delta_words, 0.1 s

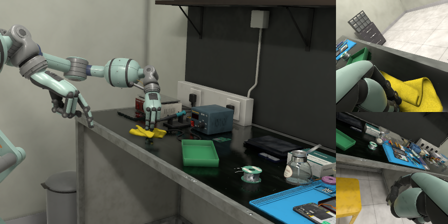R -240 268 946, 1 100 0, 99 -1 -10, 0, tips 33 78 94, 29 109 121, 5 40 64, -10 38 59. L -57 433 1532, -1 100 -3, -19 3 98, 0, tips 14 -38 126, 24 -48 125, 7 -53 126, -10 -42 57. Camera 460, 1 23 97, 100 -4 0

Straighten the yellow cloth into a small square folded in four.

R right 0t500500500i500500500m500500500r500500500 L up 19 near 1t503478493i498506497m499510495r500500499
